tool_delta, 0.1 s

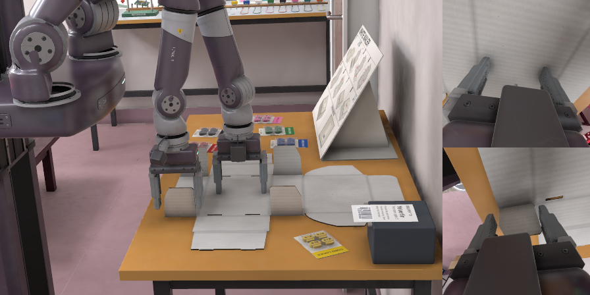R -124 613 1433, 1 100 0, 100 -1 -9, 78. L 11 637 1555, 0 100 0, -100 0 9, 91. Base. Camera 652, -2 33 94, 100 5 0

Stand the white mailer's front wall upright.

R502502501500500500478 L500501506499500500501 B500500500
